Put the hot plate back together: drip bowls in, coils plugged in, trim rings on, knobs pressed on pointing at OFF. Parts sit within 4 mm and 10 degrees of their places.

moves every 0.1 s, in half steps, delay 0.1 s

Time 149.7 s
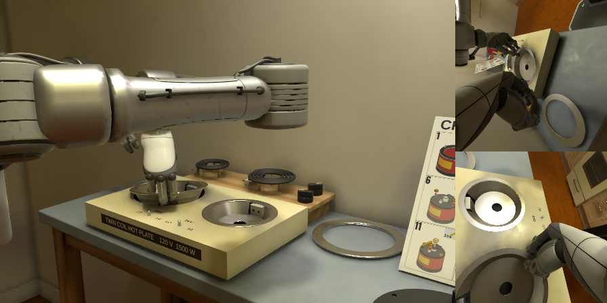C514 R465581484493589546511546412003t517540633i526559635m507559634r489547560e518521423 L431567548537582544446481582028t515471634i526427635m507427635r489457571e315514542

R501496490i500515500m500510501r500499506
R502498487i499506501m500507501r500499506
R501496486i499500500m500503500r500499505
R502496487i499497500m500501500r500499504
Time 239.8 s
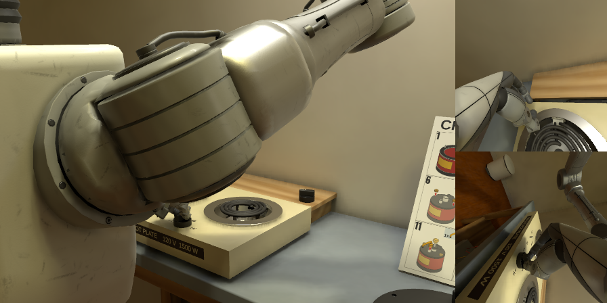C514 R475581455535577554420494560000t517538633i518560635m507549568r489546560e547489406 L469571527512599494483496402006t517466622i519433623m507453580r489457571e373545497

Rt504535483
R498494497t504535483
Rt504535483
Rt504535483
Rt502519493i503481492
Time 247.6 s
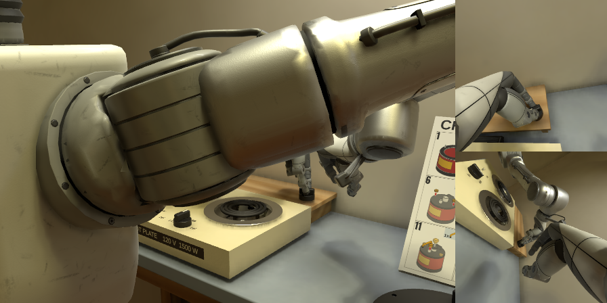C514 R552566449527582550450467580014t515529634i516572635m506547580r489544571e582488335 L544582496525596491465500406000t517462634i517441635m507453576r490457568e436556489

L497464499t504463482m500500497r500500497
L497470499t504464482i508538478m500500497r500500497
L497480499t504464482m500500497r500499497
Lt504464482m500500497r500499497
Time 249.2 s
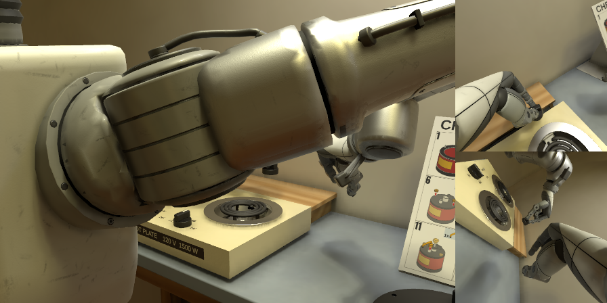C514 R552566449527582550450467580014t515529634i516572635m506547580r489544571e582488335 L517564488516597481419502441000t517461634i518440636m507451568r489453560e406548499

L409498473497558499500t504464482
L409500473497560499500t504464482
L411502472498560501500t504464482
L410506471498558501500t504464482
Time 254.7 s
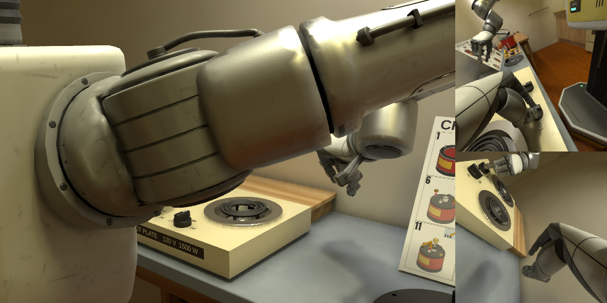C514 R552566449527582550450467580014t515529634i516572635m506547580r489544571e582488336 L459580470488596476421505561000t517461633i517440636m507451568r489453560e361543493

Lt504464482
Lt504464482
L499494498t502481493i504521491
L499496498t500501500i500501500
L499498498i500499500
hold
Lt500500499i500500499
Li500500499
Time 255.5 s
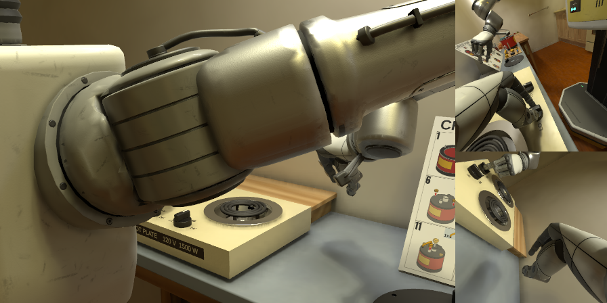C514 R552566449527582550450467580014t515529634i516572635m506547580r489544571e582488336 L459580470488597477421505561003t516464634i517437636m507451568r489453560e361543493

Lt499504499i499496499m500500501
Lt499508500i499490499m500500502r500502505
Lt499508501i499489500m500502507r501503507
Lt499504501i499494500m500501505r501503507
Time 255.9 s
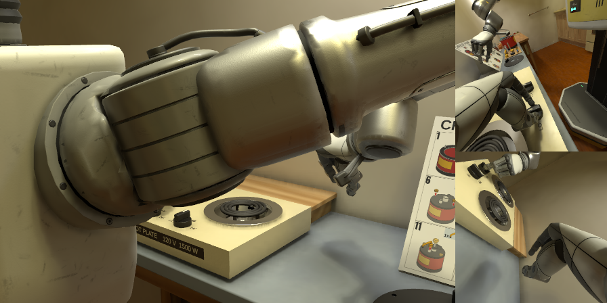C514 R552566449527582550450467580014t515529634i516572635m506547580r489544571e582488336 L459580470488596477421505561011t515469633i516431635m507451569r489455563e361543493

Rt500496500i500504500 L499494498t500500501m499501507r500501506
Rt499492500i500508501 L499484498m499500506r500500504
Rt499490500i500510501 L499472498m499500506
Rt498489500i499511500 L499458498m500500502
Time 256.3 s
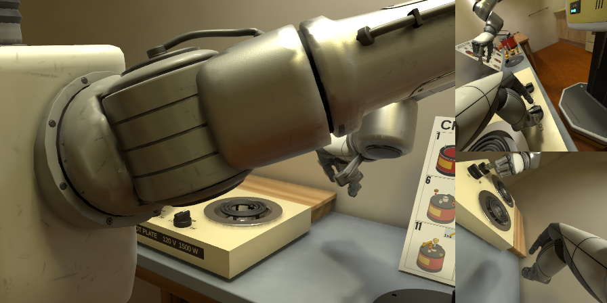C514 R552566449527582550450467580022t514524634i517577636m506547580r489544571e582488336 L459578470488597477421505561014t515471634i516427635m507453577r489457570e361542493

Rt499490500i500509500 L500442500t499505500i500497500m500500502r500500501
L498426504t499508500i501493500
Ri500503500 L493412516t498511500i500490500
L487402533t498511500i500489500e503446510
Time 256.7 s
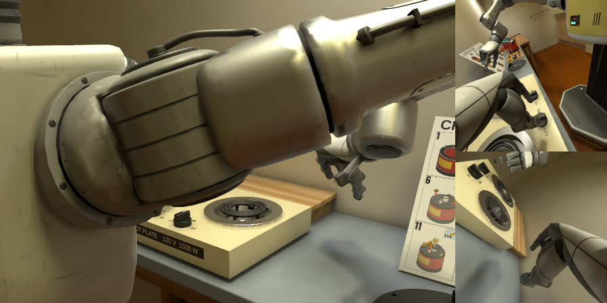C514 R552566449527582550450467580038t512513634i516588636m506547580r489544571e582488336 L459562472489597477421505561024t514478634i517421635m507453580r489456571e361534495

L483402545t499509500i500491500
L481408549t499506500
L484426543
L489452528
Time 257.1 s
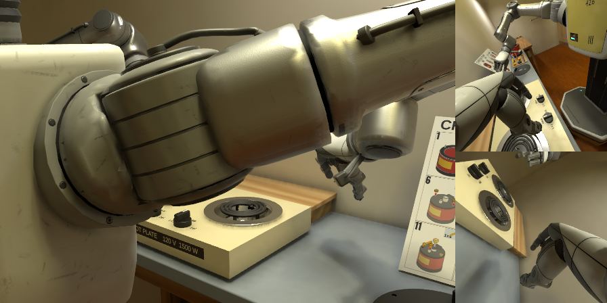C514 R552566449527582550450467580039t512513634i516589636m506547580r489544571e582488336 L455545481489597477421505561037t513486634i517412635m507453580r489456571e362525496

L494474513
L498488504
hold
hold
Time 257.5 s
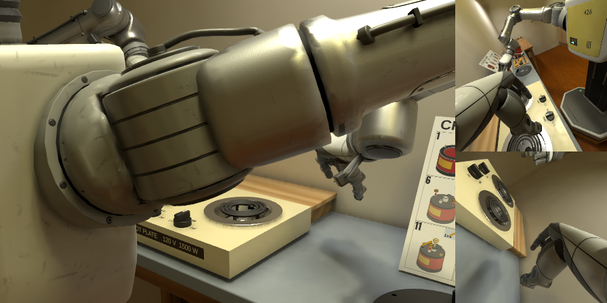C514 R552566449527582550450467580039t512513634i516589636m506547580r489544571e582488336 L454540484488596476421505561038t512487634i517412635m507453580r489456571e362522496

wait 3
R502500496
hold
hold
R498498497
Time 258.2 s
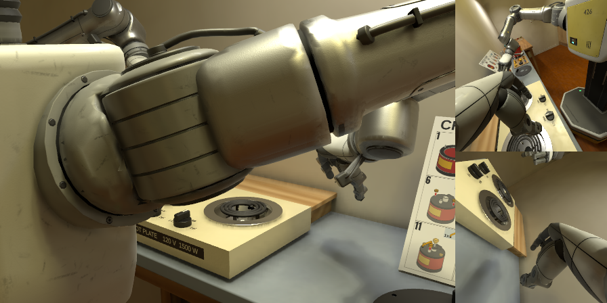C514 R553566449527582550450467580039t512513634i516589636m506547580r489544571e582488335 L454540484488596476421505561038t512487634i517412635m507453580r489456571e362522496

hold
hold
hold
hold
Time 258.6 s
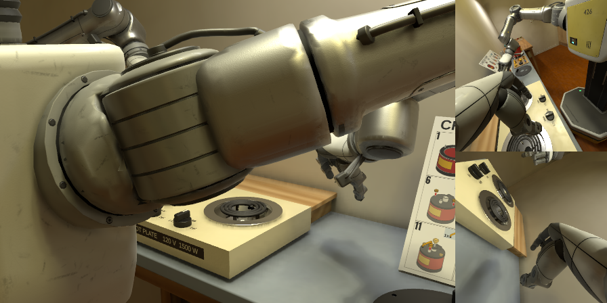C514 R552566449527582550450467580039t512513634i516589636m506547580r489544571e582488335 L454540484488596476421505561038t512487634i517412635m507453580r489456571e362523496

hold
hold
hold
hold
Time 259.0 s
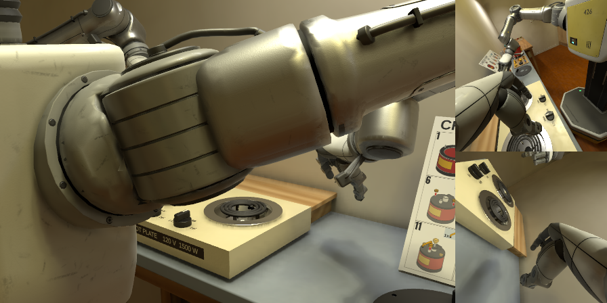C514 R552566449527582550450467580039t512513634i516589636m506547580r489544571e582488335 L454540484488596476421505561038t512487634i517412635m507453580r489456571e362523496

done
